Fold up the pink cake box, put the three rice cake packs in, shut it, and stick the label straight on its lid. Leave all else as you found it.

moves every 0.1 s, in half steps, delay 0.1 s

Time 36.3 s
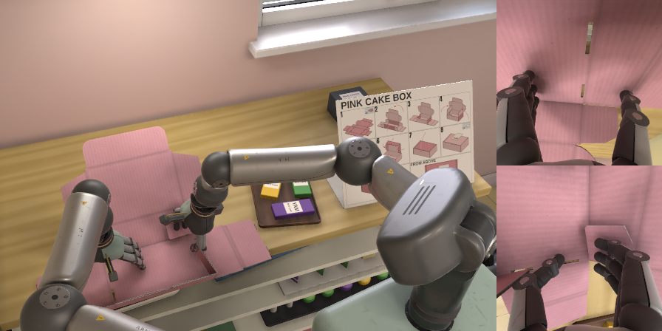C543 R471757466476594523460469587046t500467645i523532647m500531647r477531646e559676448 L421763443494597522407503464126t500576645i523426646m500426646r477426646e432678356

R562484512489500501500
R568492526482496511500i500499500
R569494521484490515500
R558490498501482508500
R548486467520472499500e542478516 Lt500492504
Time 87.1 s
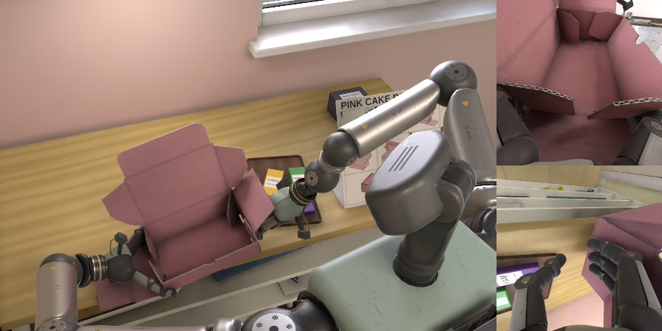C543 R516747466450586512423462449031t500471645i523519645m500520646r477520647e613655487 L455760448589524539540501409126t500602625i523396627m500405633r477406634e429700354

R500530506496500510500t500502500i500504502m500503501
R506536508497498513500t500507498i500501501m500499500r500497500
R510534509495498514500t500514494i500496499m500495498r500494498e536550511
R512532511495500514500t500520492i500493498m500492498r500491497e546548509
R513526509497500513500t500515494i500496499m500495499e541542505
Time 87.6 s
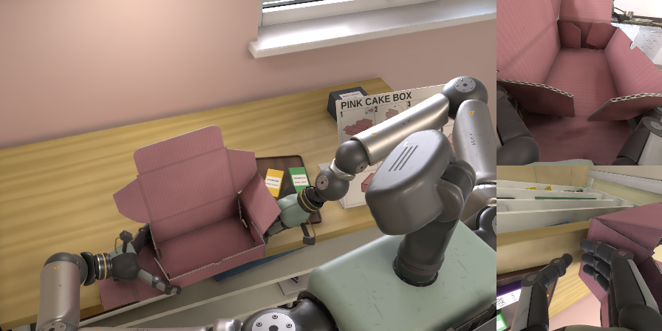C543 R518755468439579506430449450009t500483644i523509644m500510645r477511646e625667491 L458760449588525540541501409126t500601626i523397628m500405633r477406634e429701353

R516520509499500510500t500495504i500509503m500508503r500506502 Lt500498502
R515514508500500506500t500491505m500510503r500509503
R512506505m500511503 Lm500501500
R510502504m500509502
R507500501 Lr500501500
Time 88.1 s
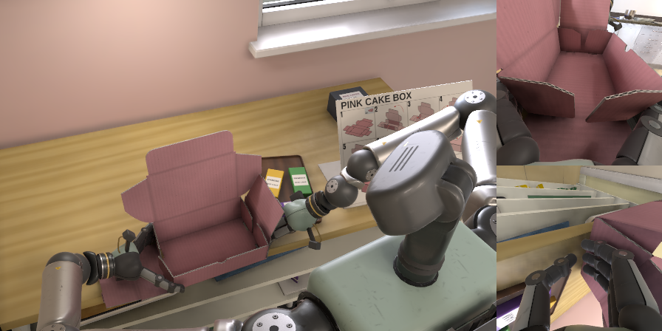C543 R520759470433574504434443451010t500486644i523513646m500514646r477513646e634675491 L459760449588526540542500409126t500599628i523398629m500405634r477406634e429701353

R506500500 Lt500498502m500501501
Rm500503501
Rm500502501 Li500502502r500501501
Rm500501501 Li500503502
hold
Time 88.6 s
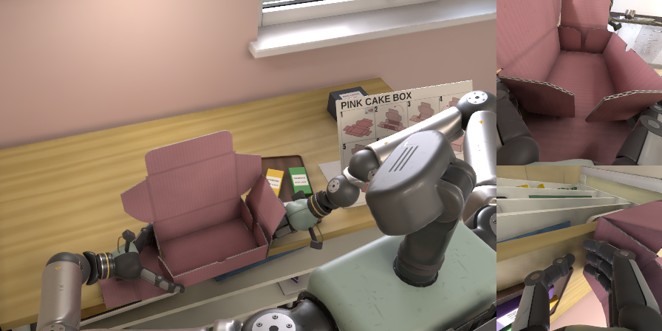C543 R521760470433574504434443451016t500484645i523515646m500518647r477514647e635675491 L459760449588526540542500409126t500599628i523398629m500407634r477408634e429701353

Rm500499500
Lt500498502i500501501m500501500
Lt500492507i500505504m500504503r500504503
Li500506505
Lm500504504r500504504
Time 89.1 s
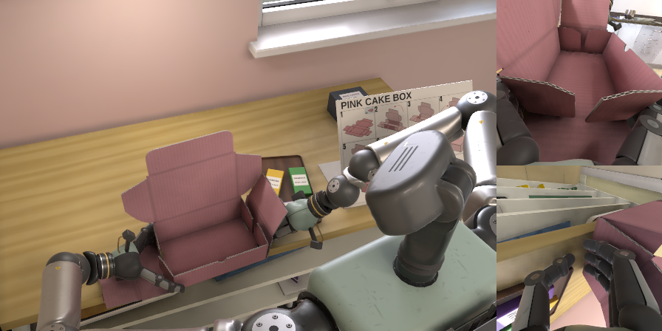C543 R521760470433574504434443451014t500484645i523515646m500515647r477514647e635675491 L459760449588526540542500409126t500598629i523400631m500408635r477409636e429701353

Rm500501499 Lt500495504m500504503r500504503
Lm500504503r500504503
Lr500505504
Rm500501500 Lm500504503
Rm500501501
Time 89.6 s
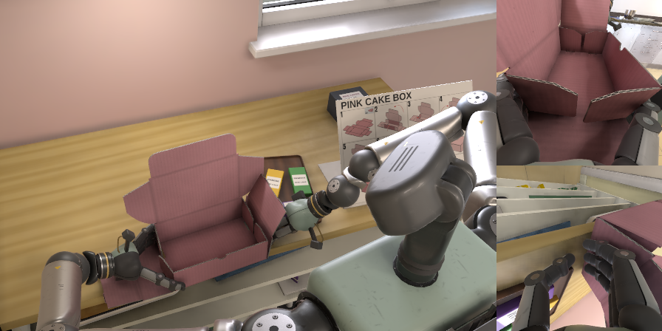C543 R521760470433574504434443451013t500484645i523514646m500514646r477514647e635675491 L459760449588526540542500409126t500594633i523405634m500411638r477413640e429701353

hold
Li500502501
hold
Li500501501
Ri500501501 Li500501501
R507496501 Li500502502
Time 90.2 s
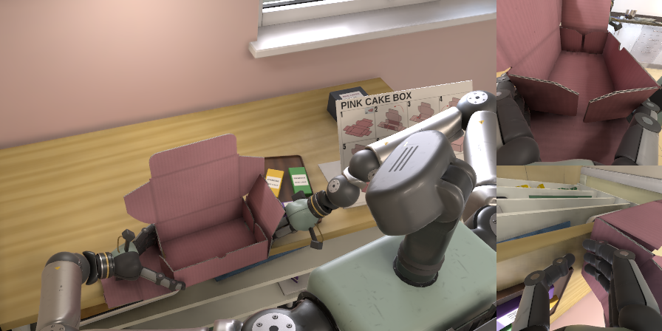C543 R521760470433574504434443451013t500484645i523514646m500515647r477514647e635675491 L459760450587526541542500409126t500593633i523406635m500412639r477414641e429701352

R516492503499500499500
R529486510500498497500
R542480516500498494500
R554478518498498493500i500500499 Li500502502
R557476521498498493500e557482478 Li500503502
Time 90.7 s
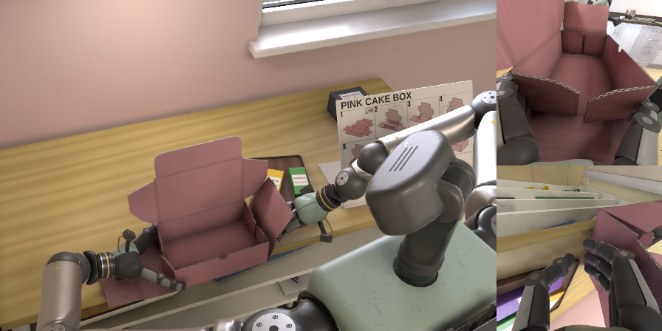C543 R529756473435576503433445451013t500484645i523515647m500515647r477514647e641673489 L459760450588526540542500409126t500593633i523408637m500413640r477415641e429701353

R561476525499498492500m500499500 Li500504503
R566478529499500489500 Lm500502502
R570478533499502486500 Li500502501m500503502
R569478531500504484500
R556472528502506483500
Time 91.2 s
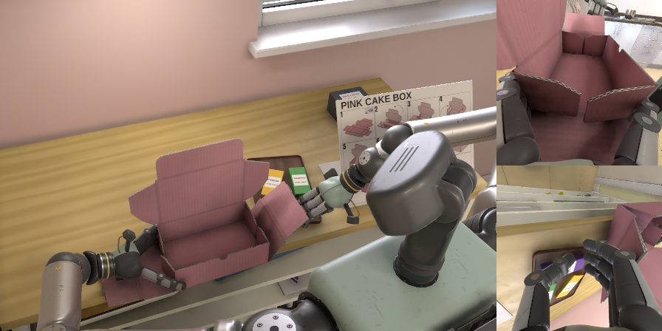C543 R546751481443582503428451451012t500484645i523515646m500514647r477515647e658670482 L459760450588526541542500409126t500593633i523410638m500414641r477415642e429701352

R532462518505506483500e491458492 Li500501501
R506446508505506483500 Li500502502
R489422504506506481500 Li500503502
R480414501507504483500 Li500504503
R474418499509504484500 Li500504502
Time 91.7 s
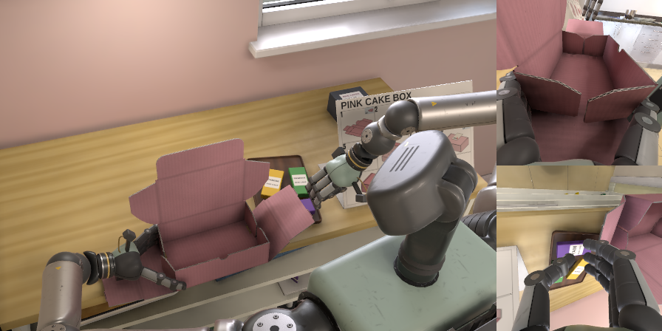C543 R551736484457590509418466454012t500484645i523515646m500514647r477515647e656659479 L459760450588526541542500409126t500593633i523411639m500415641r477415642e429701353

R454432494509504487500e419426495 Li500503502
R423444488508504488500e386426496
R394456481506504490500e361434494
R371462474508504491500e343444487
R364468473507502493500e341458474
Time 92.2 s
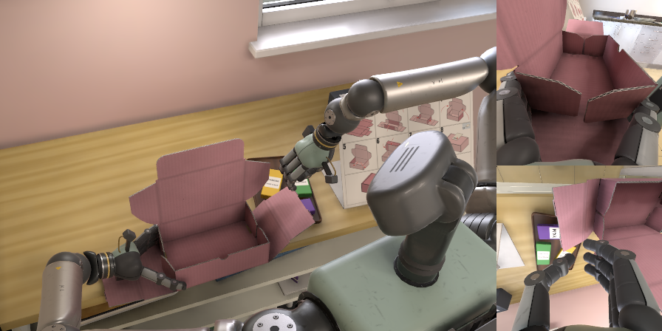C543 R531720482469593517413479455012t500484645i523515646m500514647r477515647e630639477 L459760450588526541542500409126t500593633i523411639m500415641r477416642e429701352

R365472477507502495500e348472464
R385478489505502497500e375486464
R414488507504500498500
R444498528
R459506544
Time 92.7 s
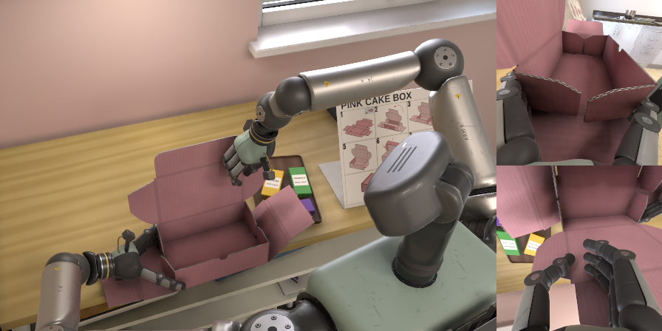C543 R500715480474594521412486456012t500484645i523515646m500514647r477514646e594632469 L459760449588526541542500409126t500593633i523410639m500415641r477416642e429701352

R464512553501500501500
R465516557
R469518550 Li500507505r500500501
R478514540r500502501 Lt500497502i500509506r500499500
R487508526r500503501 Lt500497502i499511507m500503502
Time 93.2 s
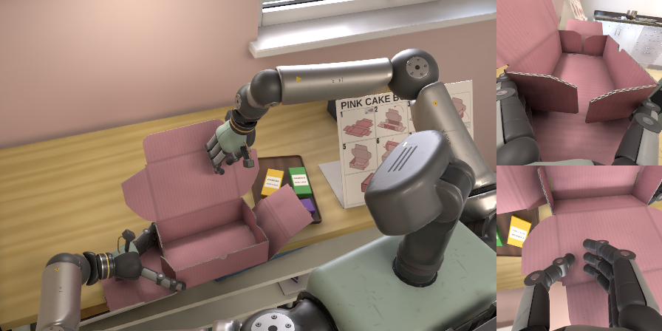C543 R490719494474594521411485456012t500484645i523515646m500514647r477513646e583638469 L459760450587526541543499410126t500594633i523405635m500413640r477414642e429701352

R497504513 Li499511507r500503501
Rr500503501 Lr500503501
hold
Rr500503501
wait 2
R512492484t500496500i500503500m500504500r500506501e504490496
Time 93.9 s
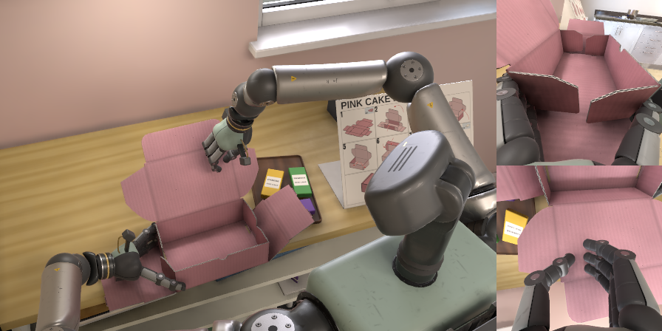C543 R489720496474594522412485456012t500484645i523515646m500514647r477514646e581640470 L459760450587527542543500410126t500596631i523407637m500413641r477415642e429701352

R524486467t500493500i500506500m500507500r500511501e518482495
R539480449t500490500i500510500m500510499r500515500e531478498 Lr500506503
R549476439t500488500i500511500m500512500r500518500e540476500 Li500506504
R554480439t500490500i500510500m500510500r500516499e543478503 Lm500502502
R562490448i500506500r500512499e547486507 Li500502501
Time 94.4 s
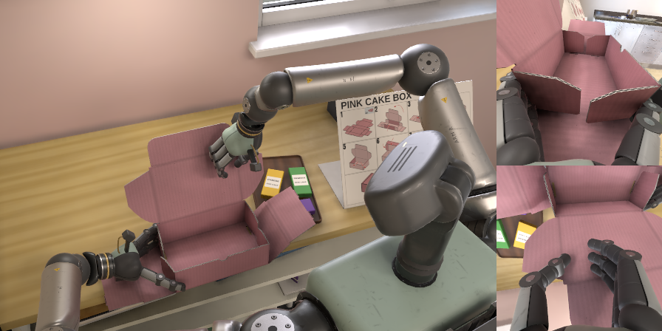C543 R495716486473594522412485456030t500476645i523524646m500523646r477528647e589635469 L459760449587526541543500410126t500596631i523411640m500415642r477416643e429701352

R583506464497500503500r500499500e575496521 Lt500495504i501500500r500503502
R608520478496498507500r500494500e607508533
R629532494496496510500r500492500e633524540
R638542504496496510500r500495500e648542538
R637550511497496513500e655560527 Li500502501
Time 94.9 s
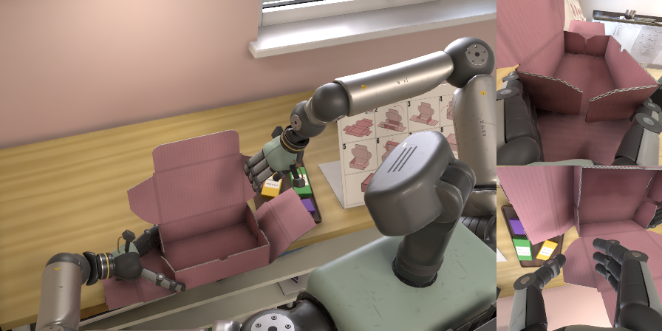C543 R520719478468592521413480455043t500469645i523529646m500530647r477532646e615635475 L459760449588526541542500409126t500595632i523412640m500415642r477417644e429701352

R630554516497496513500e660576516 Li500503502r500504502
R608558523495496512500e638584504 Li500504502m500502501
R587562529495496509500 Li500503502
R568568528496496507500
R551574524496496507500 Li500501501
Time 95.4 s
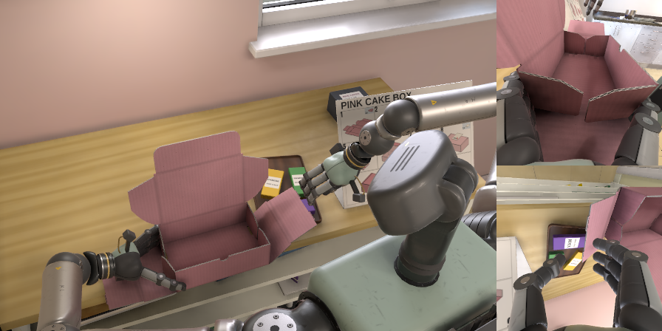C543 R551734483457589516418469452043t500469645i523529646m500530647r477530646e654655478 L459760449588526541542500409126t500595633i523414641m500416643r477417644e429701353

R526576510496496507500
R500568500498498509500
R480540490496498510500e496534510
R468508485496496510500e489520512
R459484483496496510500e480506514
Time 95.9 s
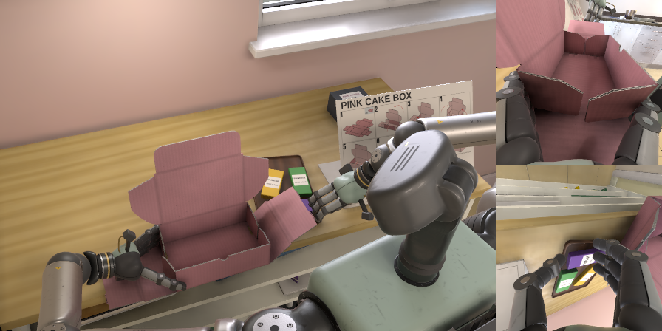C543 R555752485449585511423460451043t500469645i523529646m500530647r477529646e664671478 L459760450588526541542500409126t500594633i523413641m500416643r477417644e429701353

R456472480495496512500e479492511
R455468479494494513500
R461470481494494513500
R477482487496496510500
R491490495498498506500
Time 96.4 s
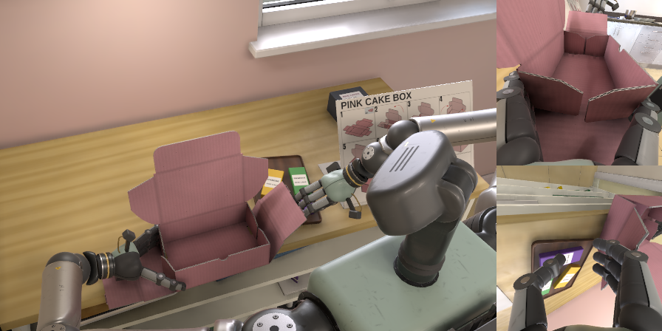C543 R544745481439579505430450449043t500469645i523529646m500530647r477529646e660671480 L459760450588526540542500409126t500594633i523413641m500415643r477417644e429701353

hold
hold
hold
Lt500499500i500490493m500491495r500495497
Lt500499500m500489493r500492495
Lt500501500i500490493m500489493r500491494
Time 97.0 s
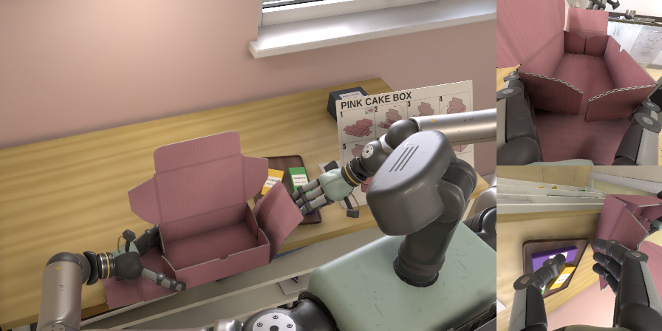C543 R542744480437578503432447449043t500469645i523529646m500530647r477529646e661672480 L459760449588526541542500409126t500594633i523411640m500414642r477416643e429701353

Li500491492m500497498r500495497
Lt500500501i500493494m500503502r500501501
R500498497 Lt500498501i500496497m500502502r500504503
Li500498498m500499499r500505503
Li500504503m500496497
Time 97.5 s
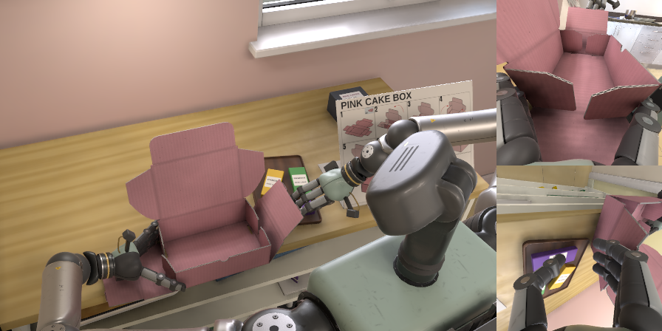C543 R542744480437578503432447450043t500469645i523529646m500530647r477529646e660672480 L459760450588526541542500409126t500596632i523398630m500408638r477410640e429701353

Li500505504
Lm500502501r500496497
Li500503503m500504503
Li500504503m500505503r500496497
hold
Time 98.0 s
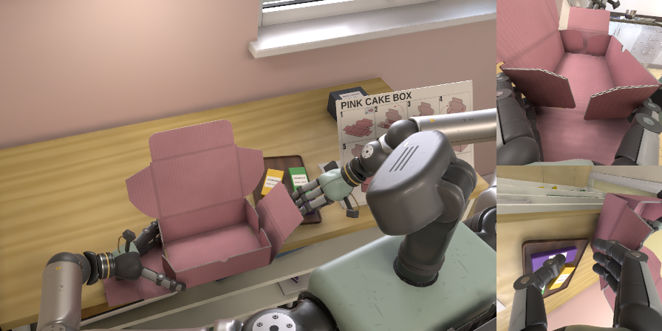C543 R542744480437578503432447449043t500469645i523529646m500530647r477529646e660672480 L459760450588526541542500409126t500595632i523401632m500407637r477414642e429701352

Li500503502r500496497
Li500503502m500502502
Li500504503m500504503
R498494493500502500500
R492484479500504500500 Li500504503
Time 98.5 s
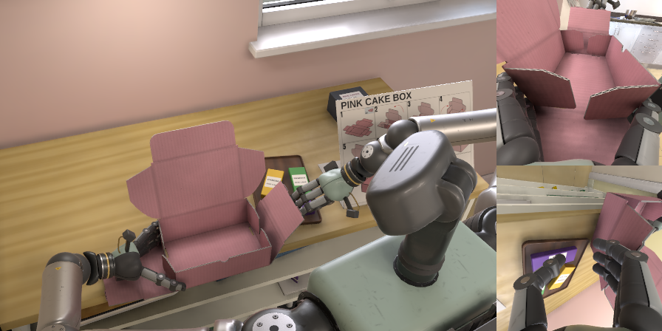C543 R542744480437578503432447449043t500469645i523529646m500530647r477529646e660672480 L459760450588526541542500409126t500595632i523404634m500409639r477414642e429701352

R481476467500506500500 Li500504503r500496497
R470472465500506500500
R461474468500504500500
R457478476r500501500e441466515
R461484481e447470512
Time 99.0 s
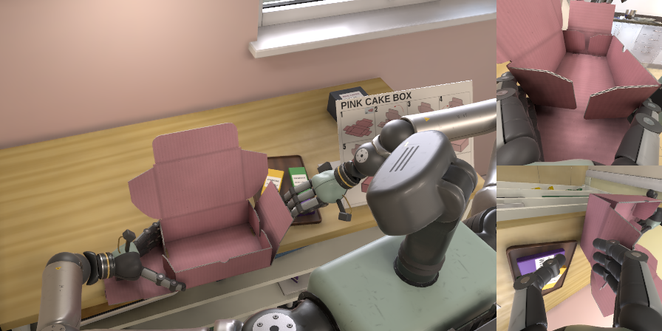C543 R536739473438578506429447453043t500469645i523529646m500530647r477529646e652666483 L459760449588526541542500409126t500595632i523407637m500411640r477415642e429701353

R469488486 Li500497498m500498499r500497498
R481494491r500502501 Lm500496497
R491496495 Lm500495497r500496498
Li500498498m500498499
R501498499 Lm500496497r500496497
